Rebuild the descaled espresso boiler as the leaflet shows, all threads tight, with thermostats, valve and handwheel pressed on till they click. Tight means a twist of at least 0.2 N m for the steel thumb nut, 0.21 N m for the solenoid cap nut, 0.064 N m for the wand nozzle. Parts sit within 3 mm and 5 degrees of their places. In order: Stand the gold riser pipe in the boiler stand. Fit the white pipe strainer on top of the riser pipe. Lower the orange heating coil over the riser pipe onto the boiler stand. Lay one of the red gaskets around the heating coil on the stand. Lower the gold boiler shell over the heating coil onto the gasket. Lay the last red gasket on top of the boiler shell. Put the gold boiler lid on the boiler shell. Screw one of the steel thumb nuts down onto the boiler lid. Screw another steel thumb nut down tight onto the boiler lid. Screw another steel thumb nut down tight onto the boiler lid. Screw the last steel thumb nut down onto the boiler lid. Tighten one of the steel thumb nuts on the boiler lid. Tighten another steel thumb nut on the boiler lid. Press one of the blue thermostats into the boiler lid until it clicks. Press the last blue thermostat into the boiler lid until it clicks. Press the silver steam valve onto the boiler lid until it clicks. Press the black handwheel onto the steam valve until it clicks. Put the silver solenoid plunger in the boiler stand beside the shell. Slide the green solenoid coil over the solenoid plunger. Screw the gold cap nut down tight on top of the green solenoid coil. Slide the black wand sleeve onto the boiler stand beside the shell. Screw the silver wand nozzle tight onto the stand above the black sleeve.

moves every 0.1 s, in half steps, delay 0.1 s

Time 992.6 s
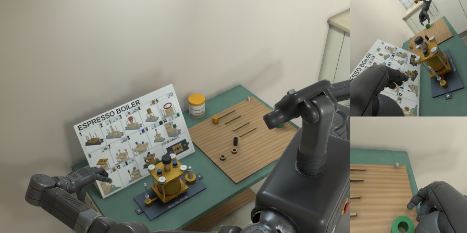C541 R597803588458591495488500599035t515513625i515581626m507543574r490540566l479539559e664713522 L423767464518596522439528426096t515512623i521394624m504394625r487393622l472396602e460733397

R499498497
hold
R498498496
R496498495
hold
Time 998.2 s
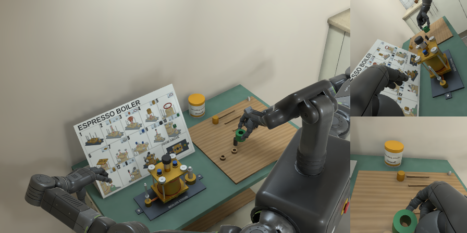C541 R549793552458591494487500599023t515521624i515572626m507545563r490542556l478542551e647720538 L423767464518596521439528426096t515512623i521394624m504394625r487393622l472396602e460733397

R412480432
R412478432
R413478430498498499500
R413478430
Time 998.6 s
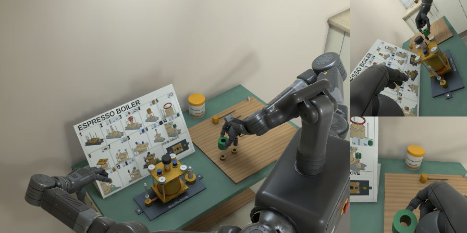C541 R530789538458591494486500599023t515521624i515572626m507545563r490542556l478542551e622718549 L423767464518596521439528426096t515512623i521394624m504394625r487393622l472396602e460733397

R414480433
R414480433e365498499
R414480433e366492488
R418482435502498501500e376494480
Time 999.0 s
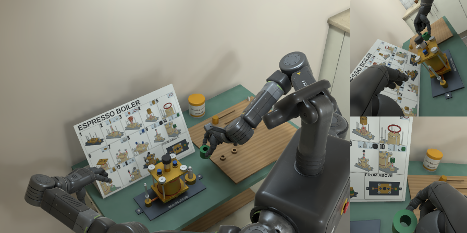C541 R512786525459591493486501599023t515521624i515572626m507545563r490542556l478542551e595718552 L423767464518596521439528426096t515512623i521394624m504394625r487393622l472396602e460733397

R434502446e401510476
R455522463e433518480
R479526481
R494522494
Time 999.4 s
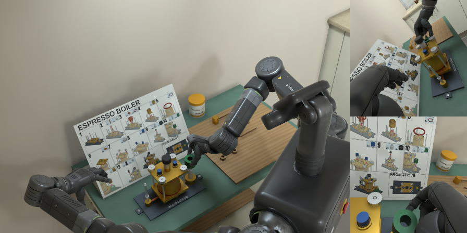C541 R499787515459591494485500599023t515521624i515572626m507545563r490542556l478542551e574719548 L422767464519596522439528426096t515512623i521394624m504394625r487393622l472396602e460733397

R502516501
R502512501
R503506499
hold
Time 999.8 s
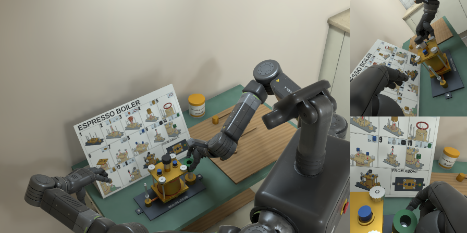C541 R499791515459591494485500599023t515521624i515572626m507545563r490542556l478542551e572722547 L423767464519596522439528426096t515512623i521394624m504394625r487393622l472396602e460733396

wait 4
R503496499
hold
R503498499
R503498499
hold
hold
R502500501
R503502502
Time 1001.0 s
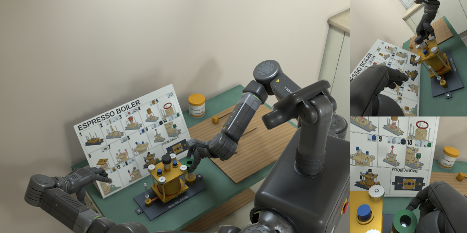C541 R499791515458591494485500599023t515521624i515572626m507545563r490542556l478542551e572722547 L423767464519596522439528426096t515512623i521394624m504394625r487393622l472396602e460733397

R504506500
R503512499
R501522498
R501530498
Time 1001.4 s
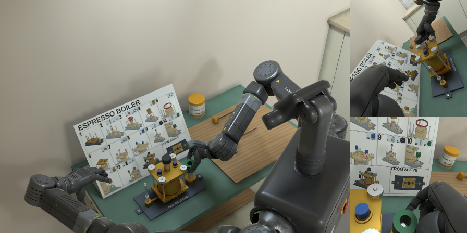C541 R500793515458591494485500599023t515521624i515572626m507545563r490542556l478542551e572723548 L423767464519596522439528426096t515512623i521394624m504394625r487393622l472396602e460733397

R503538499e505542496
R503542499
R503534499
R501520498499500502500
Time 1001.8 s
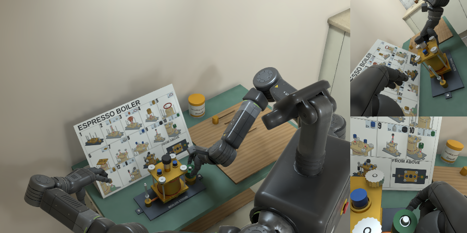C541 R500801515459591494485500599023t515521624i515572626m507545563r490542556l478542551e573730547 L423767464519596522439528426096t515512623i521394624m504394625r487393622l472396602e460733397

R503508499
hold
hold
hold
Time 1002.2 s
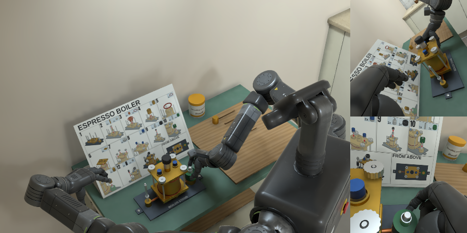C541 R500804515458591493485500599023t515521624i515572626m507545563r490542556l478542551e573732546 L423767464519596522439528426096t515512623i521394624m504394625r487393622l472396602e460733397

R500498500t501508499i500492499
Rt499500500i500499500
Rt500499500i500501500
Rt500499500i501502500
Rt500499500i500502500
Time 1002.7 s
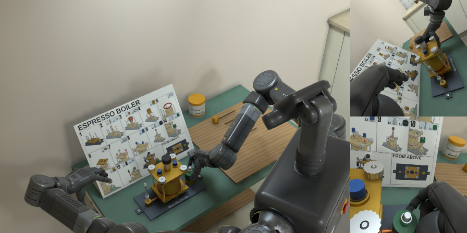C541 R500804515458591493485500599026t515519625i515574626m507545563r490542556l478542551e573732546 L423767464519596522439528426096t515512623i521394624m504394625r487393622l472396602e460733397

Rt500498500i500503500
Rt500495500i500505500m500499504r500500503l500499503
Rt500496500m500498507r500499504
Rm500499508r500497504l501498506
Rm500500506r500499505l501499503
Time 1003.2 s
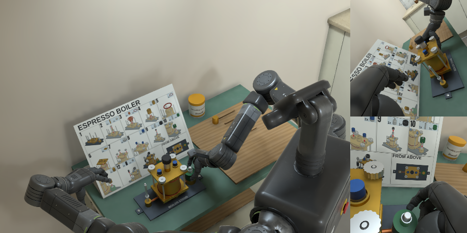C541 R500804515458591493485500599031t515515625i515578626m507543567r490542558l478541553e573732546 L423767464519596522439528426096t515512623i521394624m504394625r487393622l472396602e460733397

R503490499m500501504
R503478499r500500504l500500502
R501458498m500500502r500500502
R501444498r500500502e501468505
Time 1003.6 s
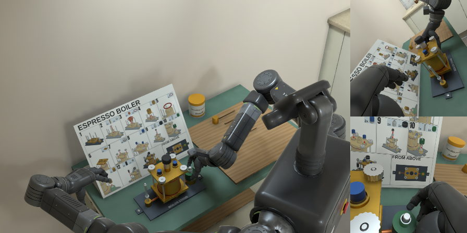C541 R500802515458591493485500599032t515514625i515579626m507544573r490541564l478540556e573732547 L423767464519596522439528426096t515512623i521394624m504394625r487393622l472396602e460733397

R501442498l500500502e501464505
R503452499r500500501
R503472499
R503486499
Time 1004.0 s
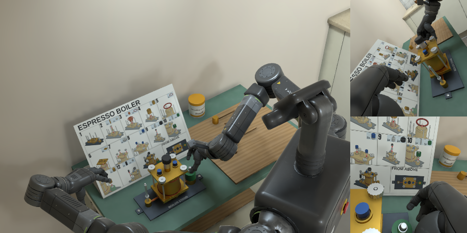C541 R500792515458591493485500599032t515514625i515579626m507543574r490541565l478540559e574726548 L423767464519596522439528426096t515512623i521394624m504394625r487393622l472396602e460733397

hold
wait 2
Ri500501500m499500501
Rt500494501i501508501m499501512
Rt500485501i504517501m498510532
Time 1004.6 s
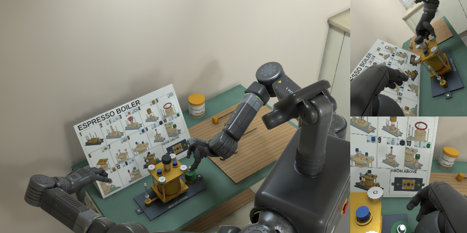C541 R500790515458591493485500599032t515514625i515579626m506543574r490540566l478540559e574725548 L423767464519596522439528426096t515512623i521394624m504394625r487393622l472396602e460733397

Rt500478499i505522499m499538546
Rt501480497i506518497m501559536
Ri505510497m502546517
Ri503504499m502528502
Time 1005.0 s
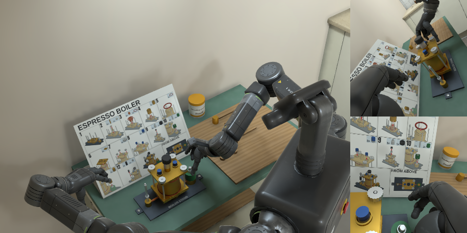C541 R500790515458591493485500599082t515493624i521602625m505577623r490540566l478540559e574725548 L423767464519596522439528426096t515512623i521394624m504394625r487393622l472396602e460733397

Rm500511500
Rm500506500
hold
R502498501t500508502i500498501m500498500
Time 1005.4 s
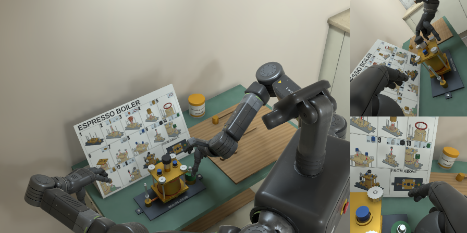C541 R500790515458591493485500599096t515488623i524606624m506606626r490540566l478540559e574725548 L423767464519596522439528426096t515512623i521394624m504394625r487393622l472396602e460733397

R505500515501498498500t500514502i500492501m500492500
R512502532503494495500t499517501i500488501m500488500
R522506558507490492500t499512500i500488500m500489500
R528510580509488489500t500510500i500489500m500488500e565476519
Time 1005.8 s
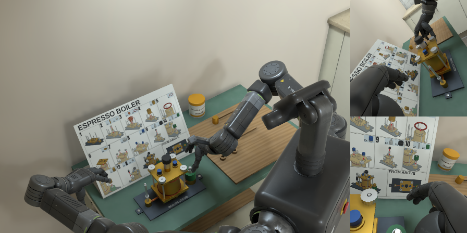C541 R501791519461592493482500598078t515503625i523595625m506596625r490540566l478540559e577724549 L422767464519596522439528426096t515512623i521394624m504394625r487393622l472396602e460733397

R533512595508486486500t500512500i500488500m500488500
R535512600508484486500t500509500i500488500m500488500
R537514604509482484500i500488500m500488500
R536514603509482484500t500503500i500495500m500493500e567486504
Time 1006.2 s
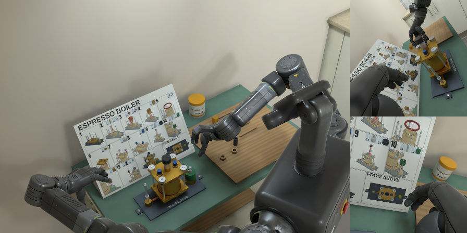C541 R508794539470595495472496596052t515515625i523581625m506582626r490540566l478540559e592720552 L423767464519596522439528426096t515512623i521394624m504394625r487393622l472396602e460733397

R536514603508482486500i500495500m500495500e553482500
R536514603506482485500t500503500i500497500m500496500
R536514603506482485500t500504500
R536512603506482485500t500508499i500496499m500496499l501500500
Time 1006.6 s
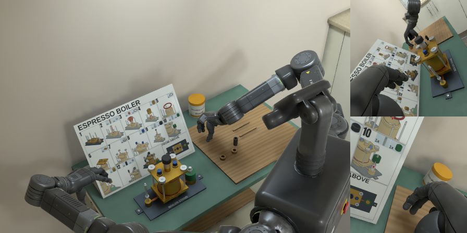C541 R516798561482598496459496591042t515518625i523574625m506574626r490540566l478540559e604717552 L423767464519596521439528426096t515512623i521394624m504394625r487393622l472396602e460733397

R535512600506482485500t500501500i500499500m500499500
R534512602506482485500t500499500m500501500
R532512597506482485500t500498500
R530512588503484486500m500501500
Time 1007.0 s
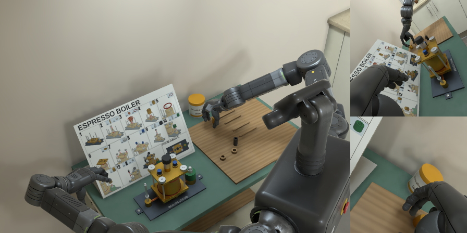C541 R523801583492600498447498585038t515521624i523573625m506573625r490540566l479540559e610717552 L423767464518596521439528426096t515512623i521394624m504394625r487393622l472396602e460733397

R524508567504488489500
R516502544504492493500
R508500518e497510501
R504498505501498498500
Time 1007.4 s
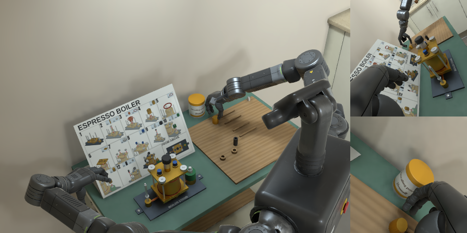C541 R528803596500600500440500580038t515521624i523573625m506574625r490540566l479540559e608717552 L423767464518596521439528426096t515512623i521394624m504394625r487393622l472396602e460733397

hold
hold
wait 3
R499498495
hold
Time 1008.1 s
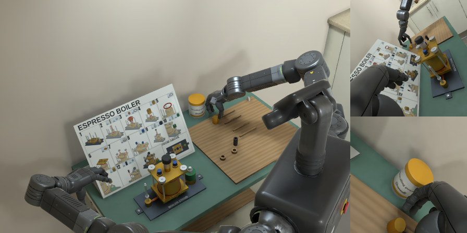C541 R528804596500600500440500580038t515521624i523573625m506574625r490540566l479540559e609718552 L423767464518596521439528426096t515512623i521394624m504394625r487393622l472396602e459733396

hold
hold
R502510497
R504522498
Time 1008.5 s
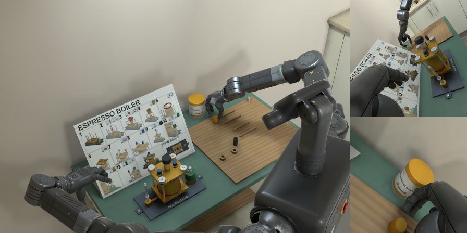C541 R528804596500600500440500580038t515521624i523573625m506574625r490540566l479540559e609718552 L423767464518596521439528426096t515512623i521394624m504394625r487393622l472396602e459733397

R504528498
R501526498
R501514498
hold
